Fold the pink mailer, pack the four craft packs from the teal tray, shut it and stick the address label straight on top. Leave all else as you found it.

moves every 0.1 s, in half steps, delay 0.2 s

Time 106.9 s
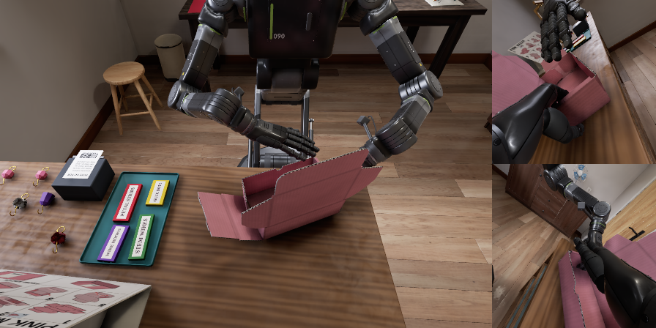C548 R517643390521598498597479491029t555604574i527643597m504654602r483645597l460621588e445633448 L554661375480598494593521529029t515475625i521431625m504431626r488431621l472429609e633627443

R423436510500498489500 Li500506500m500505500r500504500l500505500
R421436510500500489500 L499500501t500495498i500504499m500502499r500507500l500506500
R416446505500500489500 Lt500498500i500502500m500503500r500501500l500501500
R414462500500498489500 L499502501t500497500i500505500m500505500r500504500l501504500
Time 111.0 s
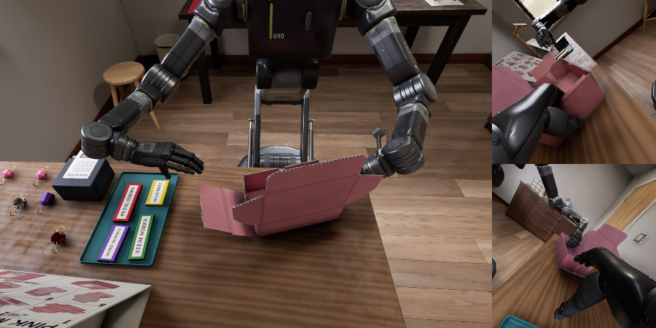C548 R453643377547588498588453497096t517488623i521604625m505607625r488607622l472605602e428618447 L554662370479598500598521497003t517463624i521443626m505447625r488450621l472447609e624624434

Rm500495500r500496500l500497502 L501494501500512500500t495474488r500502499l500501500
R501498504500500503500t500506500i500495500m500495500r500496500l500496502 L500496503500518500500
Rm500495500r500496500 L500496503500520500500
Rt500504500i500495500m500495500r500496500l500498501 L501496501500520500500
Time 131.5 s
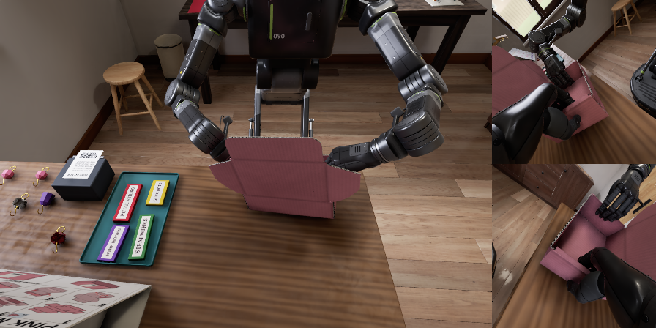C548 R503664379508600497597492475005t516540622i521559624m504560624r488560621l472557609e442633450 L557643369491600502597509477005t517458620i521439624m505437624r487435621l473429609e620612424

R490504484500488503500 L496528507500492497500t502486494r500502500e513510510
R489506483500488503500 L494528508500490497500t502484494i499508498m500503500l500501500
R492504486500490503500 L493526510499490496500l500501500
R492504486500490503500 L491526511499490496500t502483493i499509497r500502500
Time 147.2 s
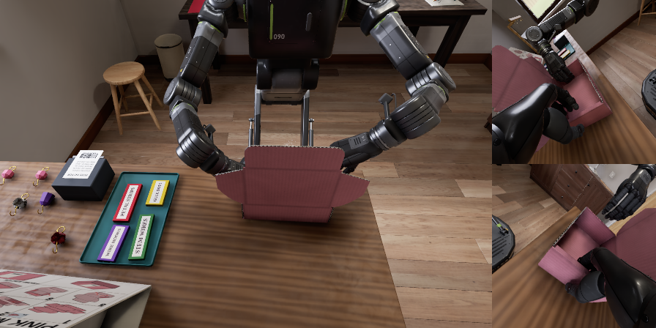C548 R496662372503600500600497501008t516535624i522558625m503557626r487556622l473555610e446625439 L557640372493600501600507499032t515476624i521431626m504427627r488430622l472428609e627613428

R500484503t500493500i500507500m500508500r500508500l501506499 L581480541522464509500e578494555
R501462504t500491500i500511500m500510500l500510500 L591478548525460509500
R501438501t499493500i500508500r500509500 L592478547527458508500
R499426501m501503500l499508500 L590480547528458509500
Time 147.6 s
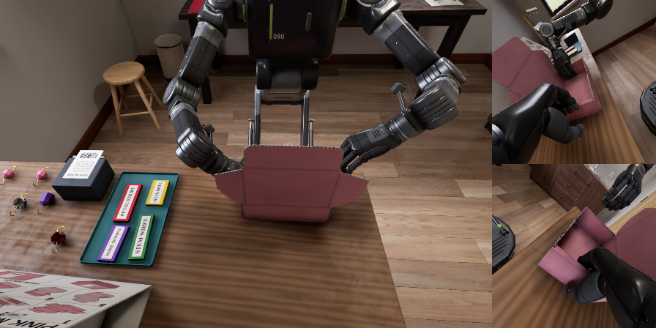C548 R496660372503600500600497501017t516531624i522563625m503563625r487561622l474560609e445625440 L568637378488599510598511518030t515476624i521431626m504431625r488430622l472428609e637613435

R499418501i499500500l499506500 L588480546528458509500
R499418501 L588478546525460509500
R481428518500514500500 L590478547525460509500
R447450548497540503500 L590478547527460508500
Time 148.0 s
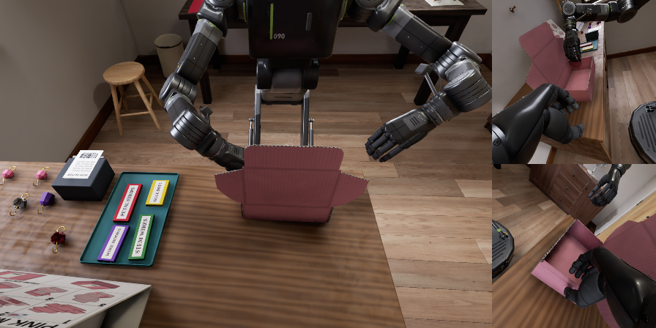C548 R496645372503600500600497501027t515526624i521568625m504568626r487568622l473570609e444620437 L587632388476594523587510549030t515476624i521431626m504431625r488430622l472428609e654609451

R421470573494558506500 L566484537521470505500
R414472580493564504500 L528490520510486502500
R414474578496566504500
R417474575496566504500
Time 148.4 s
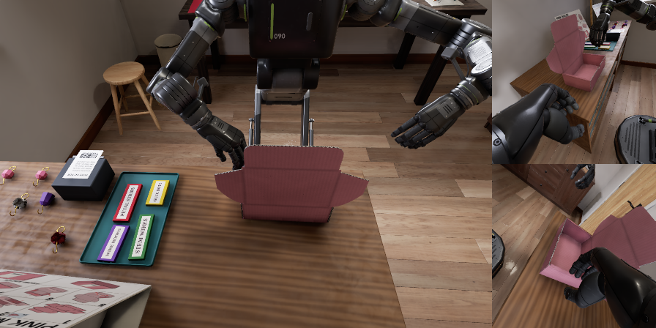C548 R484635382500600496596499470027t515526624i521568625m504568626r487568622l472571609e432620446 L603628397465589530571505570030t515476624i521431626m504431625r488430622l472428609e666599468

R437478561496552504500
R470488532 L500498500500500500500
R493496507501506501500
hold
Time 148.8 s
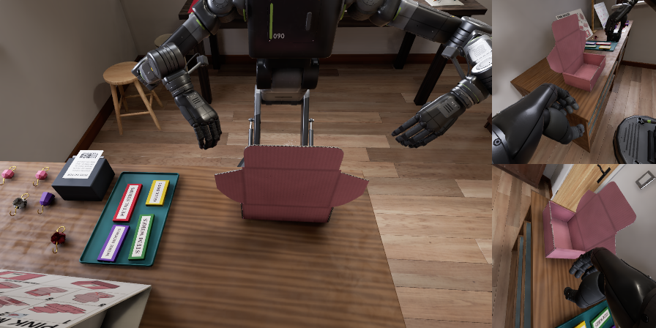C548 R469630396495600492576499435027t515526624i521568625m504568625r487568622l472571609e415619468 L603628397465589530571505570030t515476624i521431626m504431625r488430622l472428609e666598469

R501500499
hold
hold
R497500503
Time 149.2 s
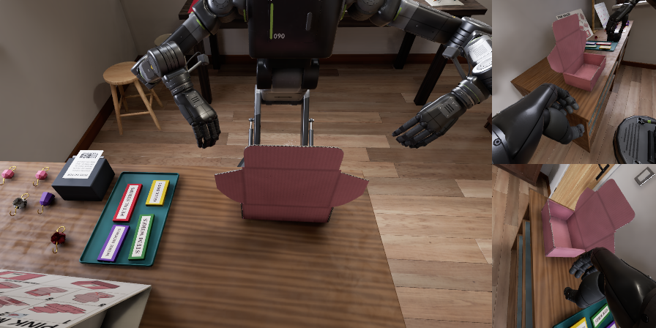C548 R469630396494600493575500434027t515526624i521568625m504568625r487568622l472571609e414618469 L603628397464588530571505570030t515476624i521431626m504431625r488430622l472428609e666598469

hold
R499500501
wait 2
Lt505498500i500496500
Lt529484497i501477500m500488503r499495501l500499500
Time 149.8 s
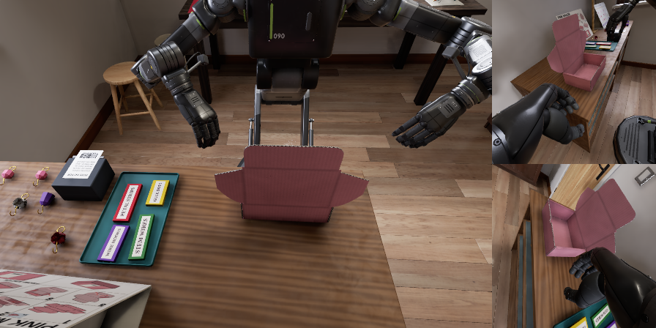C548 R469630396494600493575500434027t515526624i521568625m504568625r487568622l472571609e414618469 L603628397464588530571505570030t515476624i521431626m504431625r488430622l472428609e666598469

Lt547465485i503454493m500457502r498481502l497491500
Lt545448468i505438475m500439492r497452495l492473494
Lt519442457i504453475m500435475r496441483l489459483
Lt492452462i502477483r497454479l492465481
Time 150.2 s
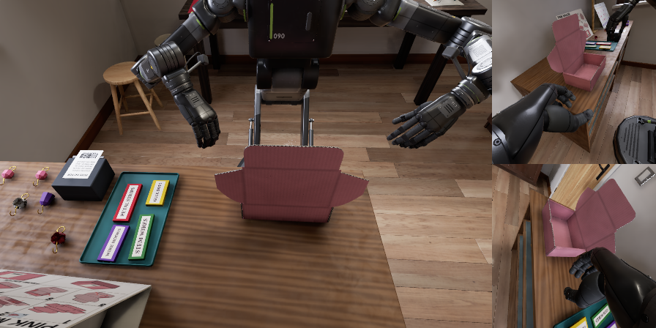C548 R469630396494600493576500434027t515526624i521568625m504568625r487568622l472571609e414618469 L603628397464588530571505570040t555453617i523395623m504401630r486416624l471422609e666598469

Lt488474479i501493493r499477484
Lt494491493i501496495m501494493r500491492l499492493
Lt495497498r500494493l499494494
Lt496498501 B500497502
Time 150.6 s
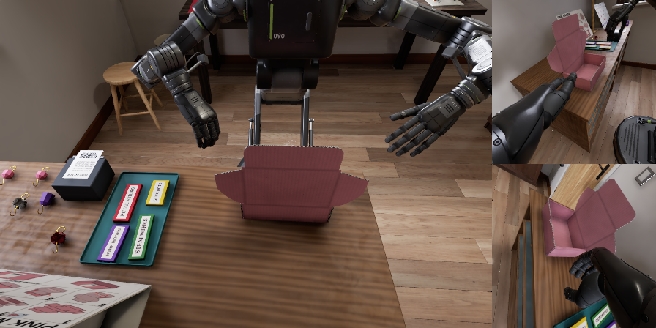C548 R469630396494600493576500434027t515526624i521568625m504568625r487568622l472571609e414618469 L603628397464588530571505570029t560398574i526360600m504349605r483361603l461382590e666598469

B502487506
R496500501 B504473512
Lr500499499 B505460518
B506449523
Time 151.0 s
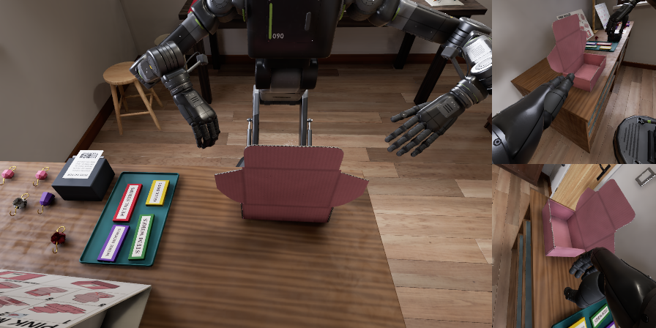C548 R468629395494600493576500435027t515526624i521568625m504568625r487568622l472571609e412618468 L602629397463588530570505571030t556396574i527357597m505347602r483356598l460377585e664598470

B508443526
B508442526
B508444526
B507450524
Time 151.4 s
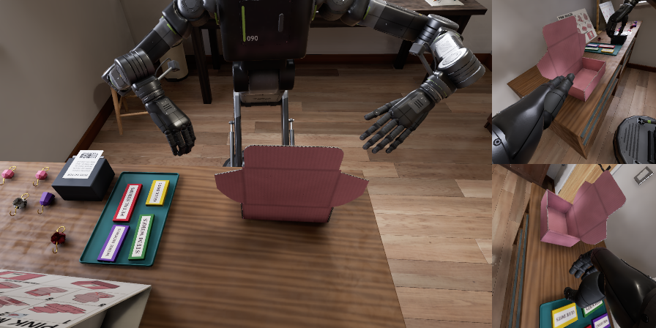C548 R450630388495600493581500441027t515526624i521568625m504568625r487568622l472571609e393618459 L584628400462589527565505576030t556396575i527357597m505347602r483355597l460377585e645598476

B506459519
B504470514
B502483508
hold
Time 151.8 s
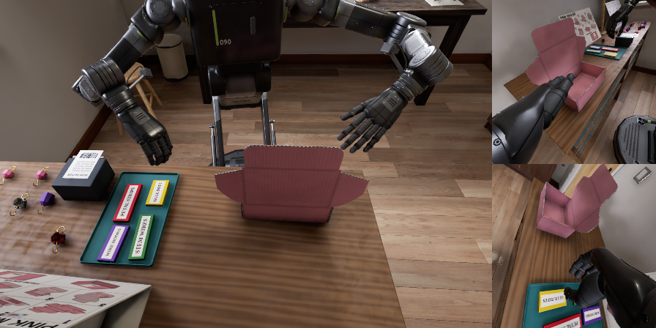C548 R437630380496600493584500446027t515526624i521568625m504568625r487568622l472571609e375618446 L570628401461589524560504580030t556396575i527357597m505347602r483355597l460377585e624598482

hold
hold
hold
hold
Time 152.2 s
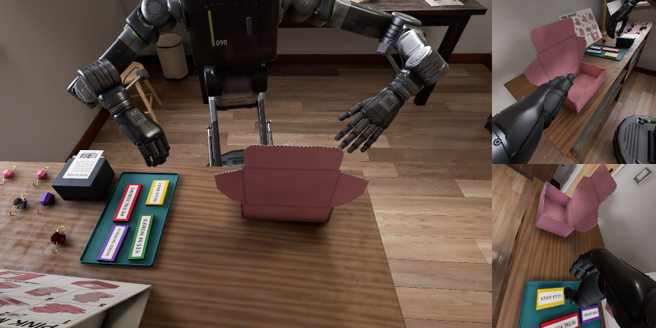C548 R437630380495600492585500447027t515526624i521568625m504568625r487568622l472571609e371618443 L570628402460588524559505581030t556396575i527357597m505347602r483355597l460377585e620598483

hold
hold
hold
hold
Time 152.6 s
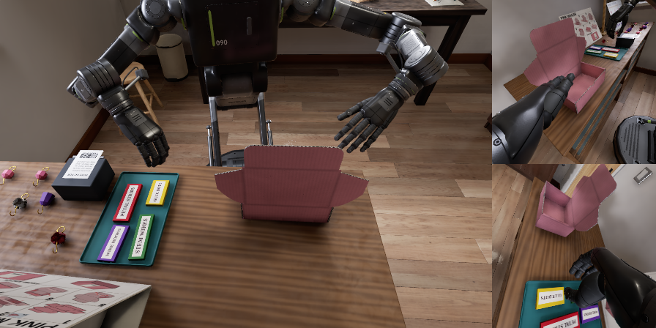C548 R437630380495600493585500447027t515526624i521568625m504568625r487568622l472571609e371618443 L569628402460589524559504581030t556396575i527357597m505347602r483355597l460377585e620598483

R488516462497484500500t500497500i500503500m500503500r500503500l500503500
R477536422494468500500
R474544403494460500500t500494500i500505500m500505500r500505500l500505500
R475544402493460498500t500497500i500502500m500502500r500502500l500502500
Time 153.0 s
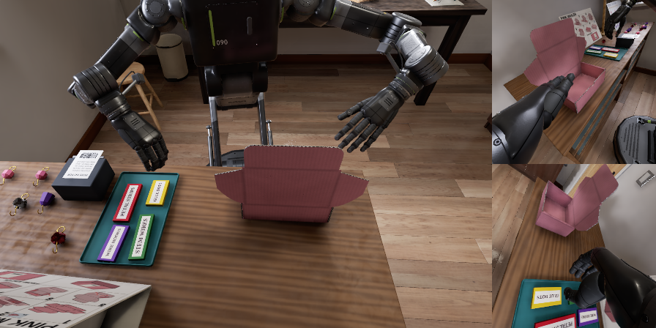C548 R436631377496600492587500451028t515525624i521569625m504568625r487569622l472571609e372619442 L569628402460588524559505581030t556396575i527357597m505347602r483355597l460377585e620598483

R475544402492458500500t500494500i500505500m500506500r500506500l500505500
R475542405492460500500t500498500i500502500m500503500r500503500l500502500
R476538412493462501500t500494500i500506500m500506500r500506500l500506500
R476536417493466501500
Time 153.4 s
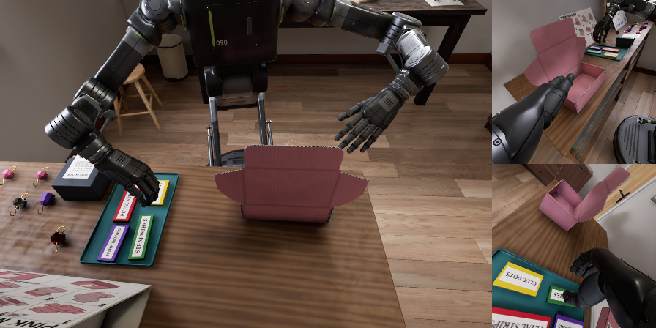C548 R431642353500599486598498482041t515519624i521575625m504575626r487575622l473577610e381619431 L569628402460589524559504581030t556396575i527357597m505347602r483355597l460377585e620598483

R483526442493476501500
R489512474496488501500
hold
hold
